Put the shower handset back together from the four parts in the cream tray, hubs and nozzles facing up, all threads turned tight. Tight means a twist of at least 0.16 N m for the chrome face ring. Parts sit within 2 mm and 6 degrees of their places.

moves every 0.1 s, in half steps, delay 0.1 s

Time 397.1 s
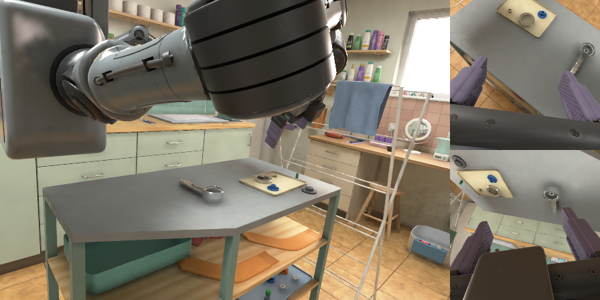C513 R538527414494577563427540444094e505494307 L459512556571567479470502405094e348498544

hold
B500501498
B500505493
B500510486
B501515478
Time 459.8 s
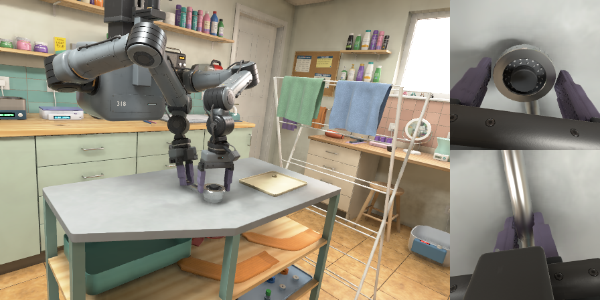C513 R475594494524594476429500429024e444482456 L499588469500600500414500449084e519492535

L500500500500396500500e499500498
L500502500500394500500e500500500
L500500500500394500500e499500498
L500498500500396500500e499500498
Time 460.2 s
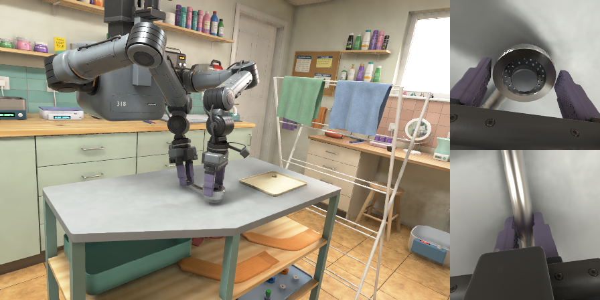C513 R475594494524594476429500430024e444482456 L499588469500600500477500403084e519492535

L500500500500396500500e500500500
L500500500500396500500e499498498
L500500500501396502500e499498498
L500500500500394500500e500498500
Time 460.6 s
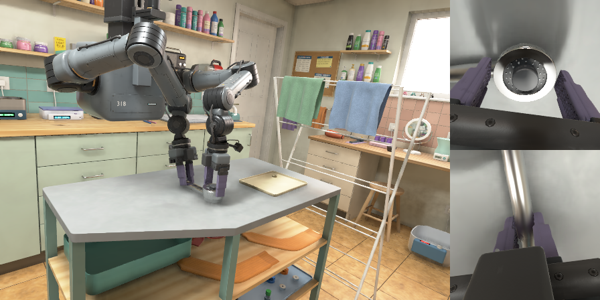C513 R475594494524594476429500430024e444482456 L499588469500600500554500416084e518492535

L500500500500394500500e503504503
L500500500498396501500e501502502
L500500500500396500500e501502502
L500500500500396500500e499496498
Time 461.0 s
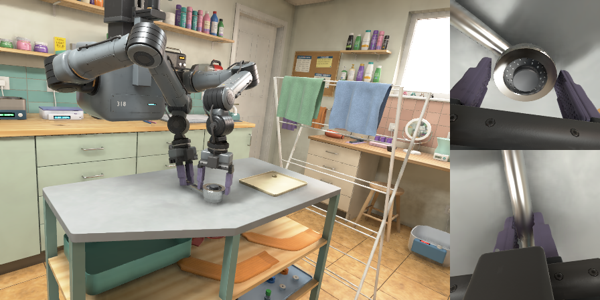C513 R475594494524594476429500429024e444482456 L499588469500600500598500481084e519492535

L500502500501418502500
L502500499500460500500
L500500500
hold
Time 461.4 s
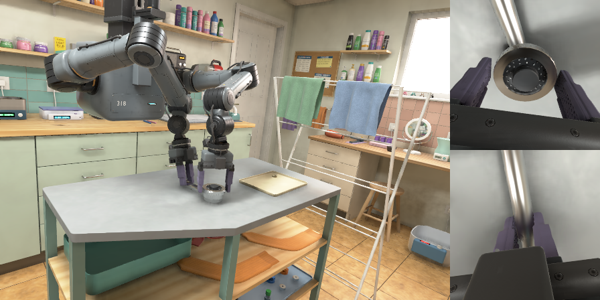C513 R475594494524594476429500430024e444482456 L499588469501600500596500528084e519493535

L500500500500502500460
L500500500500502500460
L500500500500500500460
L500500500500500500460
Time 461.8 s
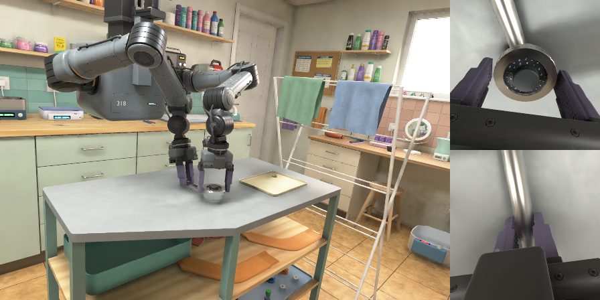C513 R475594494524594476429500430024e444482456 L499588469501600500596499527075e519492535

L500500500500500500490
L500500500500500500490
L500500500500524500490e497488500
L500500500500568500500
L500500500500598500500
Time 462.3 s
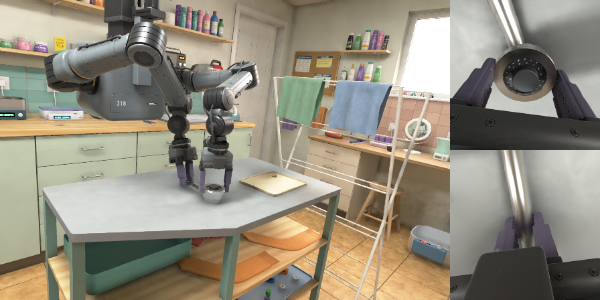C513 R475594494524594476429500430024e444482456 L499588469501600500598500520074e518491535

L500500500500606500500e488470495
L500500500500606500500
L500500500500606500500
L500500500500608500500e484470493
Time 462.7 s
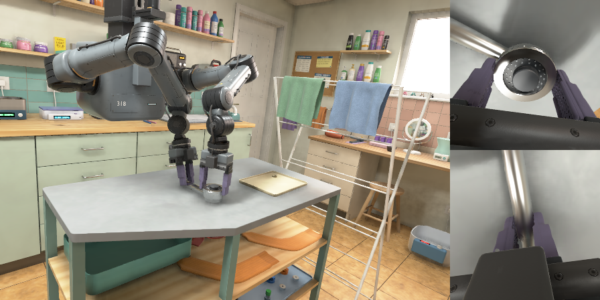C513 R475594494524594476429500430024e444482456 L499588469500600500584500446074e516486534

L500500500500608500500
L500500500499606498500
L500500500499606498500e480470491
L499500498499608498500e486480493
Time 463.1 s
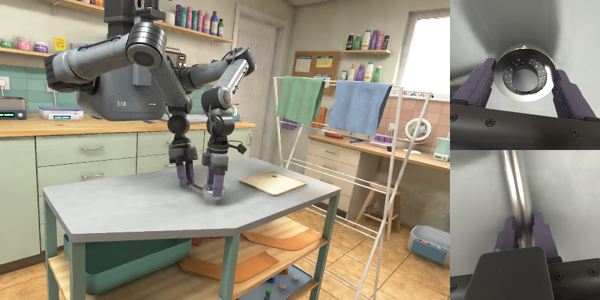C513 R475594494524594476429500430024e444482456 L499588469500600500517500402074e513480532

L499500498499606498500e495492497
L502500499499606498500e500500500
L502500499499608498500e501500502
L502500499500608500500e501500502
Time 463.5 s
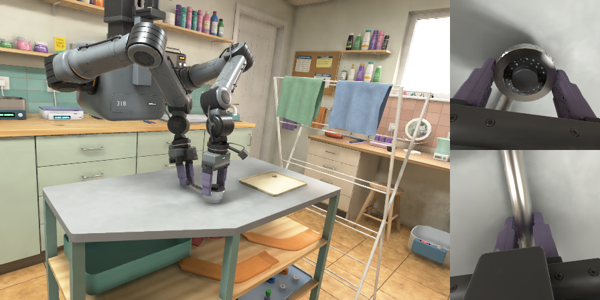C513 R475594494524594476429500430024e444482456 L499588469500600500440500420074e511477531

L502500499500606500500e503502503
L499500498500606500500e503502503
L500500500500606500500e500500500
L500500500498608501500e501498502
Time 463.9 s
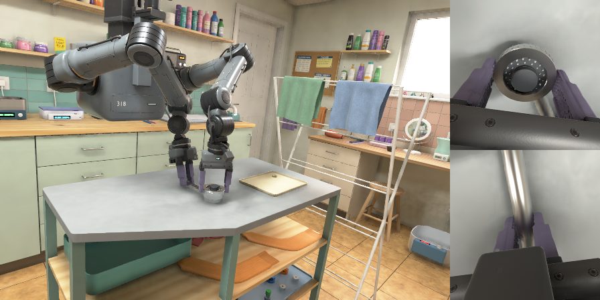C513 R475594494524594476429500430024e444482456 L499588469500600500401500489074e511477531

L502500499498608501500e498496501
R500500500500500500500 L500500500499608498500e498496501
L499500498499606498500e501500502
L500500500500596500500e503504500
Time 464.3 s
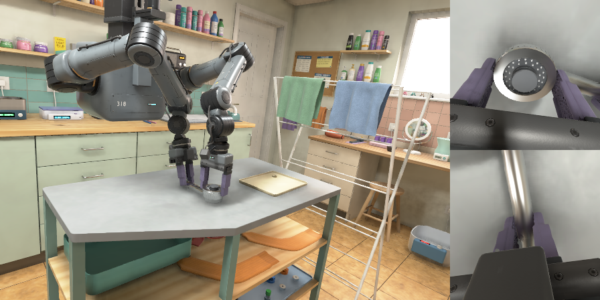C513 R475594494524594475429500430024e444482456 L499588469500600500425500566074e510477531

L502500499500580500500
L500500500500562500500e503502503
L500500500500550500500
L500498500500540500500
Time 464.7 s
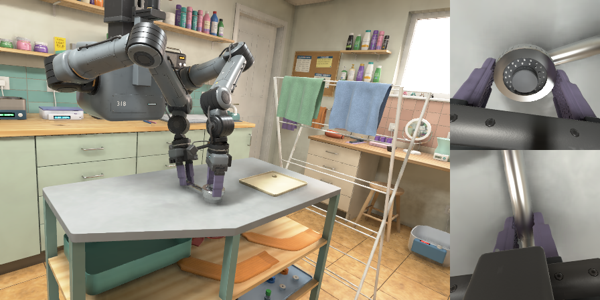C513 R475594494524594475429500430024e444482456 L499588469500600500477500597074e511477531

L500498500500534500500
L500500500500528500500
L500500500500522500500
L500498500500516500500
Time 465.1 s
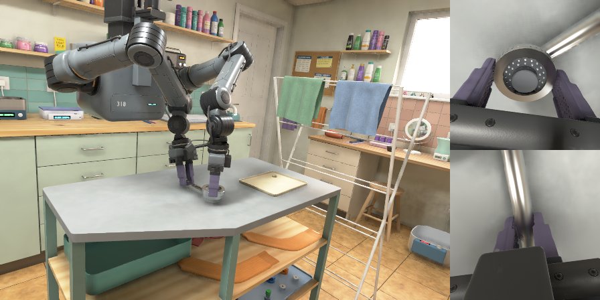C513 R475594494524594476428500430024e444482456 L499588469500600500503500600074e509476531

hold
hold
hold
L500500500500508500500
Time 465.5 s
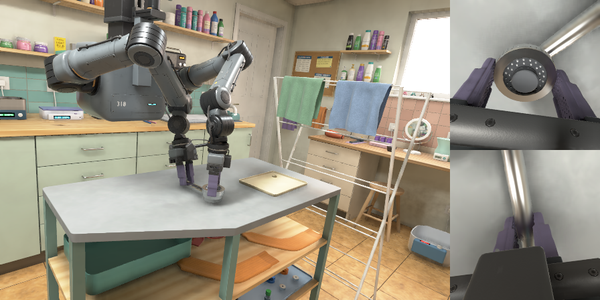C513 R475594494524594475428500430024e444482456 L499588469500600500509500600074e509475530

L500500500500514500500
hold
hold
R500498500500496500528 L501500502500508500518
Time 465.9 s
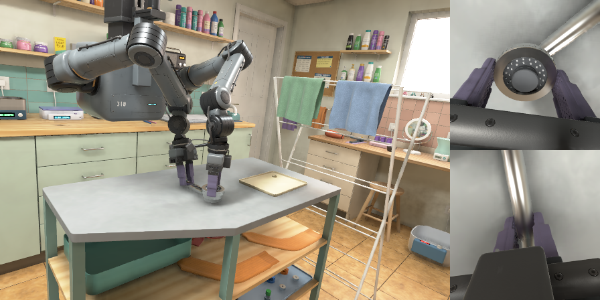C513 R475594494524594475428500431024e444482457 L499588469500600500512500599074e509475530

hold
hold
hold
hold
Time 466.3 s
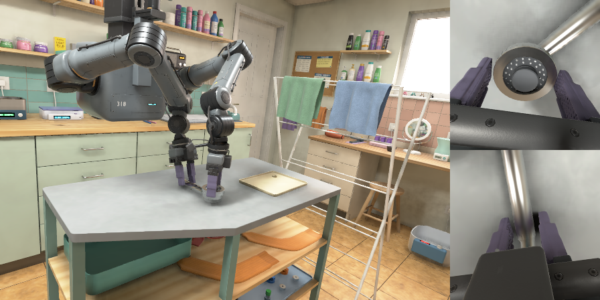C513 R475594494524594475428500430044e444482456 L499588469500600500514500599089e509475530

hold
R500498500 L500496500
R500482500 L498480501
R498462501 L497462503497500500500
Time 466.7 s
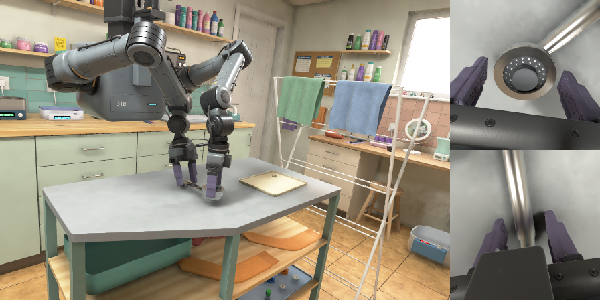C513 R475593494524594476429500430052e443481456 L499587469500600500516500599092e509475530

R491446510 L496444511492500496500
R481436521 L492434525485500494500
R473432530 L488430533481500493500
R470434530e479442522 L487434534481498493500
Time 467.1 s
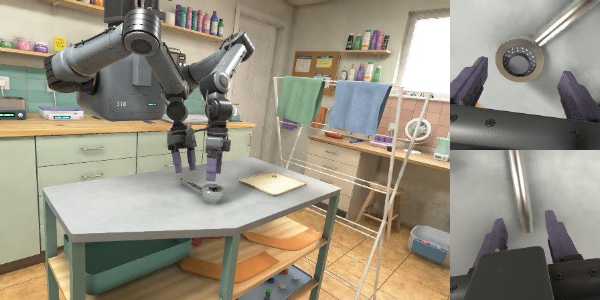C513 R472581497524594476429500430052e440474456 L498575473503600492516508598092e510466539

R476448525e477438529 L489448527484498493500
R483466517e484456521 L493464519489500496500
R492482509 L495482509
L498494501497500500500
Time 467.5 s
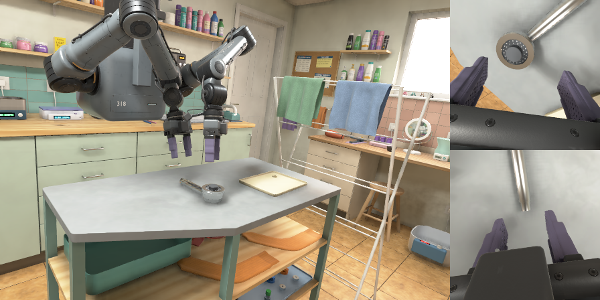C513 R467570502524594476429500430052e436463461 L496564478508598481516518597092e512458552

hold
hold
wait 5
R498500501
hold
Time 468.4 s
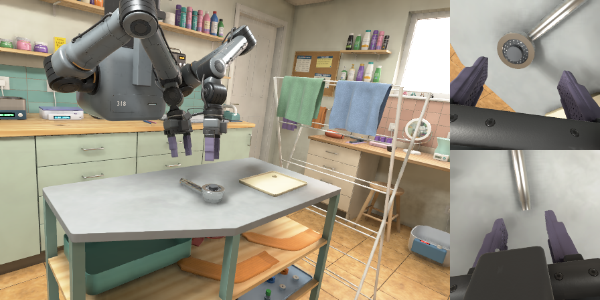C513 R467570502524594476429500430052e436462461 L496564478508598480516518597092e512458553

hold
hold
hold
hold
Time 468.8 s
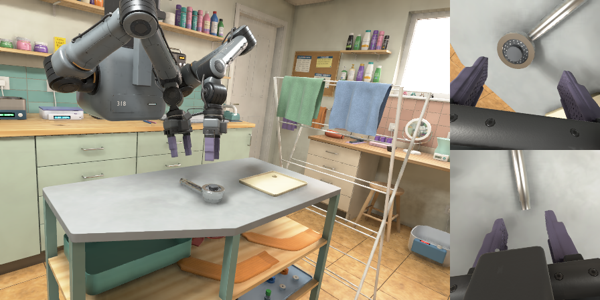C513 R467570502524594476429500430052e436462461 L496564478508598480516518597092e512458553

hold
hold
hold
hold
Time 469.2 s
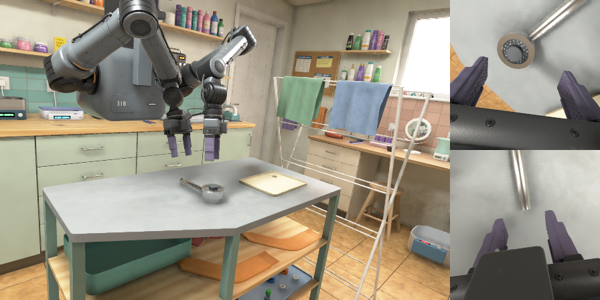C513 R467570502524594476429500430052e436462461 L496564478508598480516518597092e512458553

done
